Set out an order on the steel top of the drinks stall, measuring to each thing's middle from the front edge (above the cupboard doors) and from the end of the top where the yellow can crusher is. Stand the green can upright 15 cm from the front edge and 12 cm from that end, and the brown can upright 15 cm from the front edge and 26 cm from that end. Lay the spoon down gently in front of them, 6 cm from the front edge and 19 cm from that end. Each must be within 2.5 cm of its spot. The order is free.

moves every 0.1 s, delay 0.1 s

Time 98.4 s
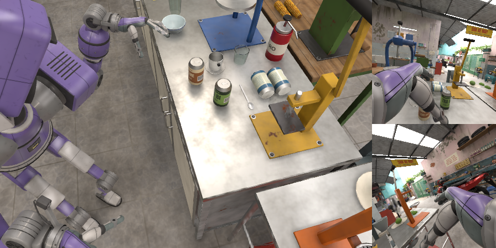C557 R465662275584541535549469418096t515488623i521606624m504606625r487607622e375716265 L468658436561561449421541455096t515512623i521394624m504394625r487393622e393709445

hold
L505501502500499501500
L514502504499497502500
L528504507497493503500
L540506508496489505500
L548508507495486507500
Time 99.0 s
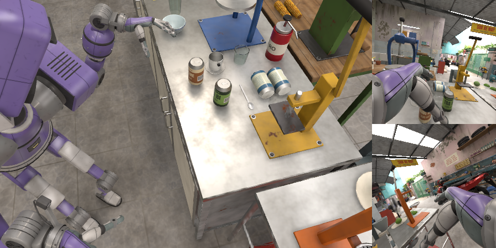C557 R465662275584541535549469418096t515488623i521606624m504606625r487607622e375716265 L478659438562562452423536447096t515512623i521394624m504394625r487393622e396707448

L552509505495484508500
L553509500495483508500
L552509495495483508500
L550508488495483508500
L548508482494483508500
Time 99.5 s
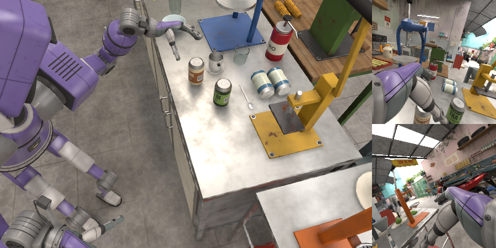C557 R465662275584541535549469418096t515488623i521606624m504606625r487607622e375716265 L504664438564567463437519425096t515512623i521394624m504394625r487393622e412695457

L545509474494483507500
L542511469495483507500
L538516469495484507500
L532524474495485507500
L523528482496488506500
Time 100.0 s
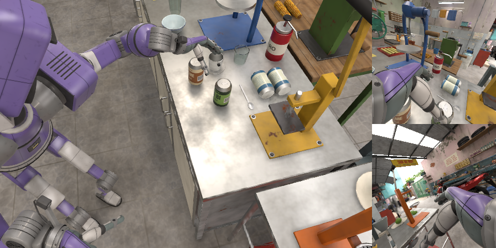C557 R465662275584541535549469418096t515488623i521606624m504606625r487607622e375716265 L525672425564572474459504409096t515512623i521394624m504394625r487393622e434674459

L514525490498492504500
L506516496499496502500
L502508499
hold
hold
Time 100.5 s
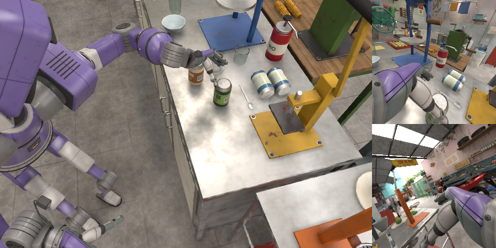C557 R465662275584541535549469418096t515488623i521606624m504606625r487607622e375716265 L529679422563574478466500406096t515512623i521394624m504394625r487393622e439669458

L500501500
L502507499
L504514498
L506522497499500500500
L508528496t500498501i500502501m500503500r500503500e500497501
L509532496t500496501i500505501m500505500r500505500e503492500
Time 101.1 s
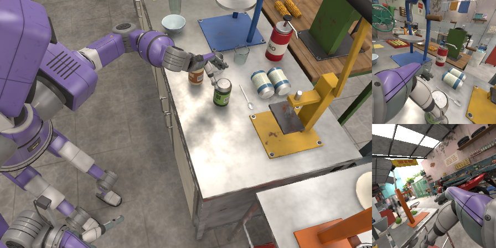C557 R465662275584541535549469418096t515488623i521606624m504606625r487607622e375716265 L531686421563574477466500406096t515512623i521394624m504394625r487393622e439669458

L509531496t500496501m500505500r500505500
L507525497t500494501i500506501m500505500r500505500
L505518498t500495500i500504500m500505500r500505500
L502510499t500492502i500504501m500502500
Lt500499500i500501500m500502500
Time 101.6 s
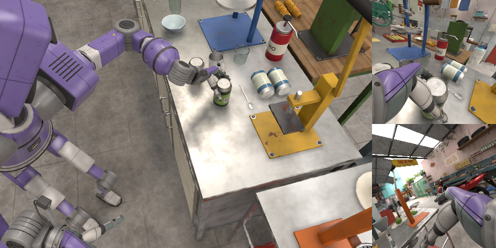C557 R465662275584541535549469418096t515488623i521606624m504606625r487607622e375716265 L534699420563574477466500406087t515504624i521403626m504402625r488401622e441665458

Lt500493501i500503500m500502500
Lt500486501i500507501m500505500
Lt500501499i500500499m500503500r500503500
Lt500502499i500502499m500505500r500505500
Lt500509498m500505500r500505500
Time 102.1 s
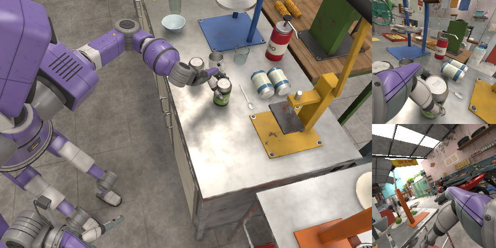C557 R465662275584541535549469418096t515488623i521606624m504606625r487607622e375716265 L534699420563574477466500406075t515496626i521407626m504406625r488404622e441665458

Lt500505499i500504500m500505500r500505500
Li500506500m500505500r500505500
Li500506500m500505500r500505500
Li500505500m500505500r500505500
Li500506500m500505500r500505500
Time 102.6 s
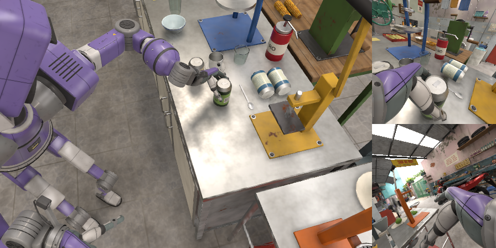C557 R465662275584541535549469418096t515488623i521606624m504606625r487607622e375716265 L534699420563574477466500406075t515503624i521413625m504414625r488412622e441665458

Li500506500m500505500r500505500
Li500505500m500505500r500505500
Li500505500m500499500r500505500
Li500505500m500499500r500505500
Li500505500m500498500r500505500
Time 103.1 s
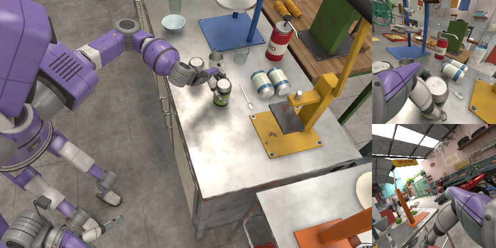C557 R465662275584541535549469418096t515488623i521606624m504606625r487607622e375716265 L534699420563574477466500406069t515503624i521421625m504417625r488420622e441665458

Lt500493501i500502500m500503500r500504500
L500500500t500483501i500506499m500506499
Lt501472500i500512498m500509499
Lt501470498i500515497m500508498
Lt501472498r500505499
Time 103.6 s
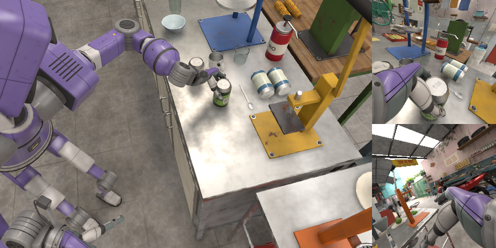C557 R465662275584541535549469418096t515488623i521606624m504606625r487607622e375716265 L534699420563574477466500406058t516495625i521424625m504420625r488423622e441665458

Lt501470496i499518496m500510498
hold
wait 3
L500490499500501500500
L500481497500503500500
L502474487500505500500
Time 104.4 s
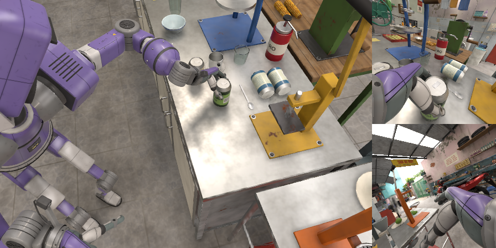C557 R465662275584541535549469418096t515488623i521606624m504606625r487607622e375716265 L535696419563574476465500406058t515495625i521424625m504421625r487424621e441665458

L502476475500506500500
L504485461500508500500
L506494451500509500500
L507498446500510500500
L506498444500511500500
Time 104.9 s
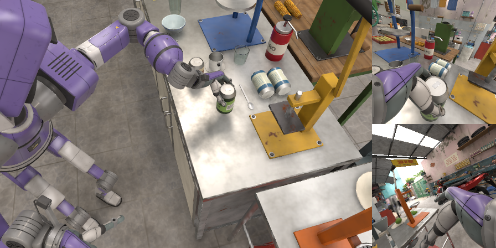C557 R465662275584541535549469418096t515488623i521606624m504606625r487607622e375716265 L537690398559574468452500413058t515495625i521424625m504421625r487424621e452645451

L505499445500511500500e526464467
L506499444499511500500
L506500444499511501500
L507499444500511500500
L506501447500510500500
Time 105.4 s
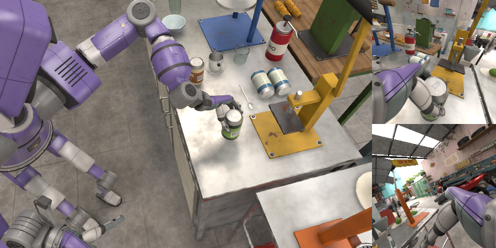C557 R465662275584541535549469418096t515488623i521606624m504606625r487607622e375715265 L540690370551574457436500423058t515495625i521424625m504421625r487424621e465630432

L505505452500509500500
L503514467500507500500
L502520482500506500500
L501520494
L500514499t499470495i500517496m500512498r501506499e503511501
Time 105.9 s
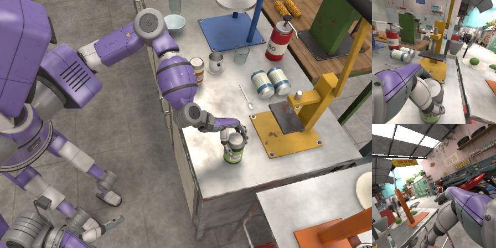C557 R465662275584541535549469418096t515488623i521606624m504606625r487607622e375715265 L542698354546574451427500431024t516473623i520439622m504429623r487426621e471630419

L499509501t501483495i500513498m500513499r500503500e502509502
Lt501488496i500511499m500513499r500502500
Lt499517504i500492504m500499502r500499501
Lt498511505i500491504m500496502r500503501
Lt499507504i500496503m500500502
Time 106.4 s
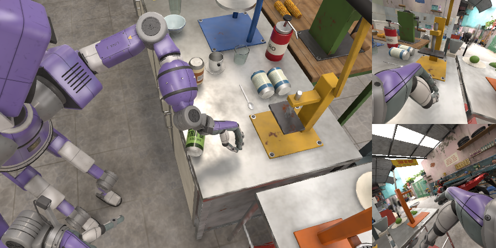C557 R465662275584541535549469418096t515488623i521606624m504606625r487607622e375716265 L542700354546574451427500431017t515471623i521441624m504436624r488429621e472632420

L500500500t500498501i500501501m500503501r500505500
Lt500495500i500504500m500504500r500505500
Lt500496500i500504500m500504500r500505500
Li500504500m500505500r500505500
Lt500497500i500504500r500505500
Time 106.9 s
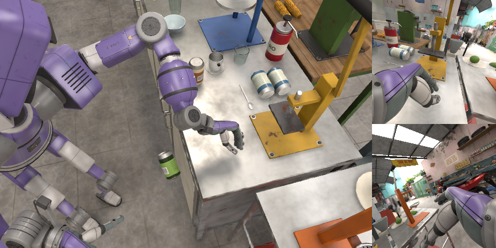C557 R465662275584541535549469418096t515488623i521606624m504606625r487607622e375716265 L542700354546574451427500431008t515466624i521445625m504442625r488437622e472632420

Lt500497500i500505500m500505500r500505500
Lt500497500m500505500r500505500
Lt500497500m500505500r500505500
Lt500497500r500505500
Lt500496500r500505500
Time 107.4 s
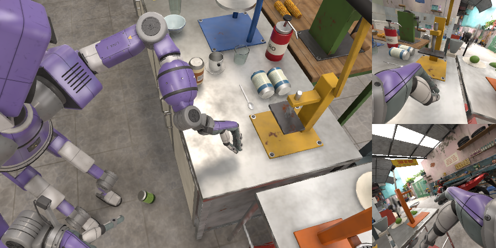C557 R465662275584541535549469418096t515488623i521606624m504606625r487607622e375716265 L542700354546574451427500431000t515462624i521449625m504449625r488445622e472632420

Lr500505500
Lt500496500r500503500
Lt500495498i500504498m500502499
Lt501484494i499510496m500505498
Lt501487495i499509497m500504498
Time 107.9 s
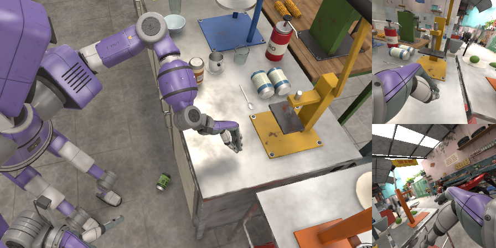C557 R465662275584541535549469418096t515488623i521606624m504606625r487607622e375716265 L542700354546574451427500431000t515459624i521449625m504451625r488449622e472632420

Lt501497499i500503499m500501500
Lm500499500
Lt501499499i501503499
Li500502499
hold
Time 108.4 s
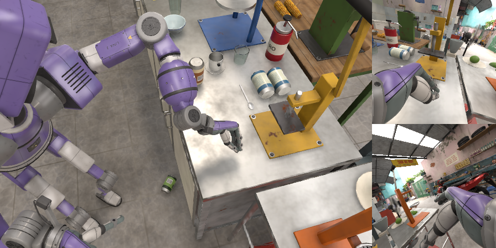C557 R465662275584541535549469418096t515488623i521606624m504606625r487607622e375716265 L542700354546574451427500431000t515459624i522449626m504451624r488449622e472632420

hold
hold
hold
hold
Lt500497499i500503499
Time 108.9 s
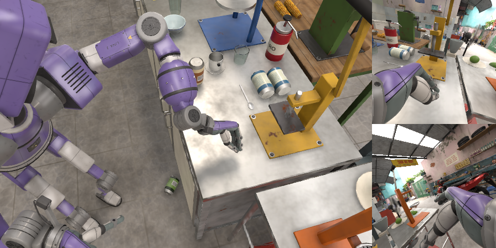C557 R465662275584541535549469418096t515488623i521606624m504606625r487607622e375716265 L542700354546574451427500431000t515459623i521449625m504451624r488449622e472632420

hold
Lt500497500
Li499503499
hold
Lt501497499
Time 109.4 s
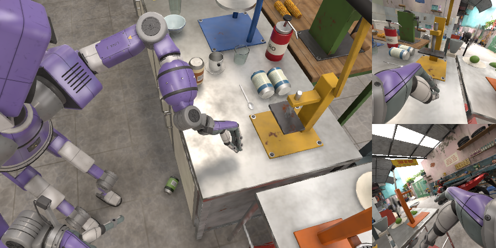C557 R465662275584541535549469418096t515488623i521606624m504606625r487607622e375716265 L542700354546574451427500431000t515459624i521449625m504450624r488449622e472632420

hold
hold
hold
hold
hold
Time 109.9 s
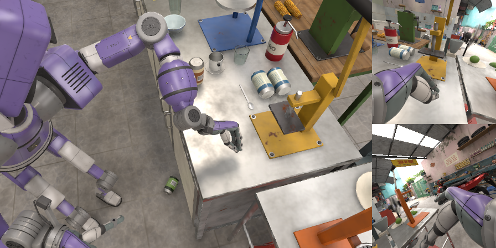C557 R465662275584541535549469418096t515488623i521606624m504606625r487607622e375716265 L542700354546574451427500431000t515459624i521449625m504450624r488449622e472632420

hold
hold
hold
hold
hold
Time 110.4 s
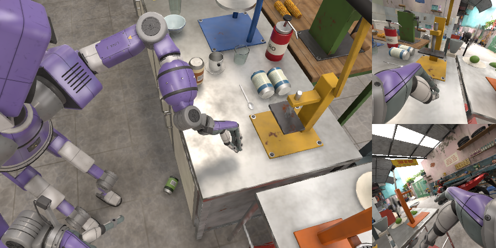C557 R465662275584541535549469418096t515488623i521606624m504606625r487607622e375716265 L542700354546574451427500431000t515459624i521449625m504450624r488449622e472632420

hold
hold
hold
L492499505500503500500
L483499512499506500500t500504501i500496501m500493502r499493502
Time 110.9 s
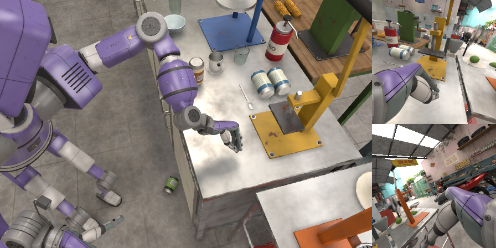C557 R465662275584541535549469418096t515488623i521606624m504606625r487607622e375716265 L541700354545574451427500432000t515459624i521449625m504450624r488449622e471632421

L472498521498511500500t500524503i501481503m499474504r498475504
L464498526497514499500t500539502i502461502m500456502r499461502
L459498529497517499500t500541500i500459500m500457499r500462499
L459498528497518500500t500528498r502476497
L460498525497519500500i499484497r501488497
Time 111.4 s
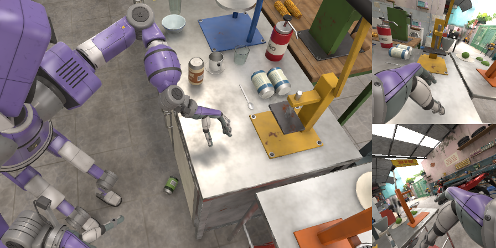C557 R465662275584540536549469418096t515488623i521606624m504606625r487607622e374716265 L522698367532572438412498452082t515502626i521406627m504403626r487406624e453647450

L462499523496519500500r501493498e434582539
L462499524496520500500e433567526
L463499527497520499500e435543518
L463498527497519499500
L462498527497519499500
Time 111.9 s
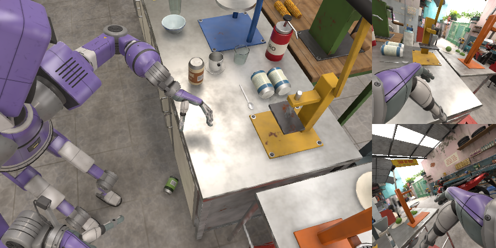C557 R465662275584540536549469418096t515488623i521606624m504606625r487607622e374715265 L502697379510568427401498484092t515506625i521399625m504399626r488399622e420676463

L462498527497519500500
L461499526497519500500
L458503524497519500500
L455507523497520500500
L453514517498518499500
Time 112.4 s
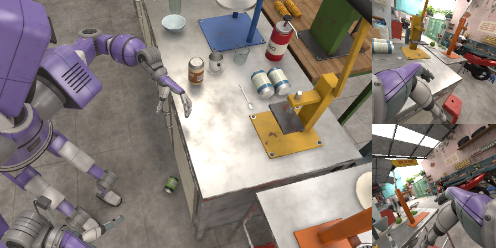C557 R465662275584540535549469418096t515488623i521606624m504606625r487607622e374715265 L480698391487564424401499516092t515506625i521399625m504399626r488399622e396681464

L454522509500516499500
L460532496505514498500
L469539485510513496500
L480542476513512494500
L488542472514511494500
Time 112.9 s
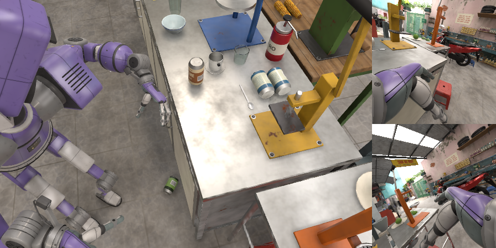C557 R465662275584541535549469418096t515488623i521606624m504606625r487607622e375715265 L461714388475573436408502539092t515506625i521399625m504399626r488399622e384686460

L494542470515511493500
L496544471515511493500
L497546475514511493500
L497550478513510493500
L498551484514507493500
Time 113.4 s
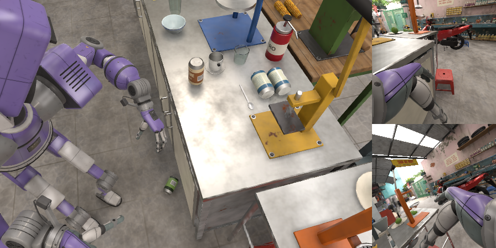C557 R465662275584541535549469418096t515488623i521606624m504606625r487607622e375715265 L459738375474589462418501557092t515506625i521399625m504399626r488399622e400689461

L498550489514503494500
L498548494516498494500
L498543498516495494500
L498540501517494494500
L498538503518494494500
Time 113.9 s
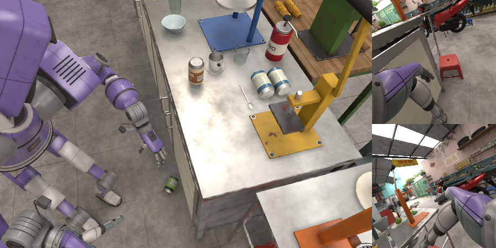C557 R465662275584541535549469418096t515488623i521606624m504606625r487607622e375715265 L458762373484598487416493554092t515506625i521399625m504399626r488399622e399704450

L499536505518493494500
L499535506517493494500
L499536508517493494500
L499536510518494494500
L499538511518494494500
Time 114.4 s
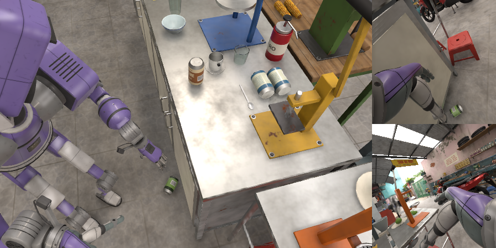C557 R465662275584541535549469418096t515488623i521606624m504606625r487607622e375715265 L458781378493598516410487541092t515506625i521399625m504399626r488399622e390717435

L499538511517494494500
L499532509513495495500
L499526507510497496500
L500514504506499498500
hold
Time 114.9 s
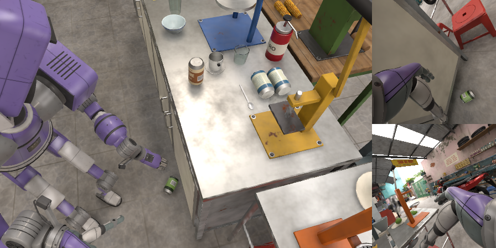C557 R465662275584541535549469418096t515488623i521606624m504606625r487607622e375715265 L458795382498593536406486531092t515506625i521399625m504399626r488399622e386722424

hold
hold
R500501500 L500501501
R500504500e502505503 L500504501e498503499
R500508500e504511506 L499508501e498507499
R500512500e505515506 L499512500e499511499
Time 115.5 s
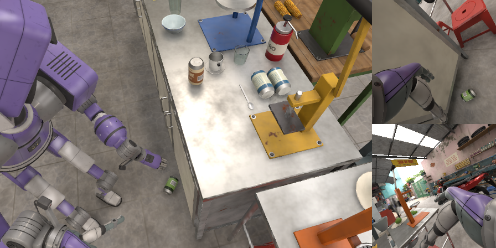C557 R465664275584541535549470418096t515488623i521606624m504606625r487607622e375718266 L458797383498593537406486531092t515506625i521399625m504399626r488399622e386724423

R501516500e505518506 L500515500e500514500
R501520500e505523506 L500520500e500518499
R500524500e504526506 L500524500e500520499
R500527500500500500500e501528507 L500526500e501521498
R500529500e499528508 L500528500e501521497
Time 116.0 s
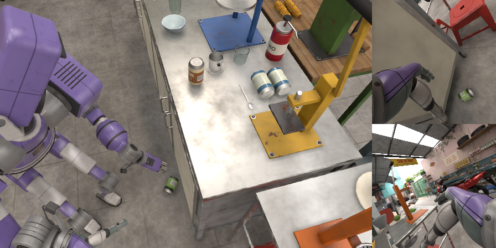C557 R465675275584541535549470418096t515488623i521606624m504606625r487607622e376730269 L458808383498593537406486531092t515506625i521399625m504399626r488399622e386733423

R501527499500500501500e501526505 L500525500e501520498
R502527498501500501500e502524501 L499522500e501520499
R504529498501500502500e502525499 L499521500e501520500
R504531498501500502500e501525500 L500522500e501520500
R505533498501500502500e500526500 L500524500e501521499
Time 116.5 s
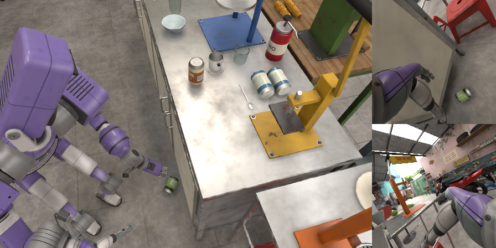C557 R466690274583542536550472418096t515488623i521606624m504606625r487607622e376743271 L457820383498593537406486531092t515506625i521399625m504399626r488399622e386743422

R505534497502500502500e499527501 L500524500e501521499
R504533497502500502500e500526500 L500522500e501521499
R504531498501500502500e502525499 L500520500e501521500
R504534498501500503500e501527499 L500522500e501522499
R505534497e501527499 L500523501e501522499
